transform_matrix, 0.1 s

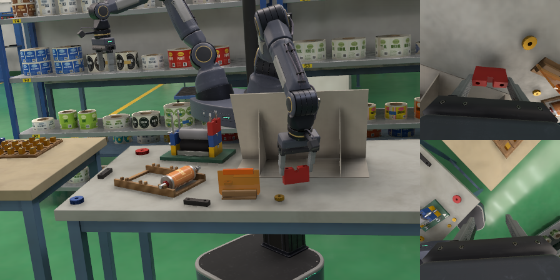R 428 -372 322, 0 0 -100, 0 -100 0, 70. L 347 559 62, -16 -30 -94, 87 -48 0, 75. Base. Camera 1451 1573 565, -60 -76 -26, -77 63 -8
right matrix: 1.000 0.000 0.001 0.428 0.000 -1.000 -0.002 -0.372 0.001 0.002 -1.000 0.322; gripper: 0.070
left matrix: 0.456 0.875 -0.163 0.347 0.823 -0.484 -0.297 0.559 -0.338 0.001 -0.941 0.062; gripper: 0.075
base: 0.000 0.000 0.000

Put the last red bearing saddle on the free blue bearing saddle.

right matrix: 1.000 0.000 0.001 0.428 0.000 -1.000 -0.001 -0.373 0.001 0.001 -1.000 0.322
left matrix: 0.552 0.809 -0.199 0.355 0.761 -0.587 -0.275 0.518 -0.339 0.000 -0.941 0.090; gripper: 0.065
